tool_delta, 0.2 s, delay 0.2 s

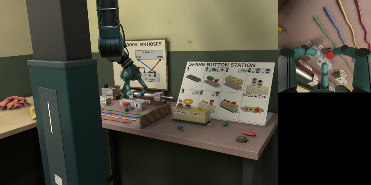R -51 291 1253, -2 100 7, -98 -3 19, 46, tips 0 -31 136, 27 16 136, -27 16 136. Base. Camera 366, -1 21 98, 100 6 0

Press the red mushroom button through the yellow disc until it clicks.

R485535526499500497501t500500500i500500500m500500500 B500500500
